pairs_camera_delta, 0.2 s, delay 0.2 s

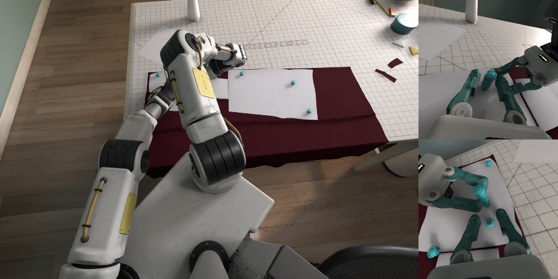R -57 -262 862, -83 25 50, -2 -91 41, 28. L -101 -262 840, 34 -69 64, 94 32 -15, 27. Camera 697, 0 -41 -91

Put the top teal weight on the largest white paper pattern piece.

R: position x=+1 y=+1 z=+0 grip=-18 | L: position x=+0 y=+0 z=+0 rotation rx=+0.1 ry=+0.0 rz=+0.0
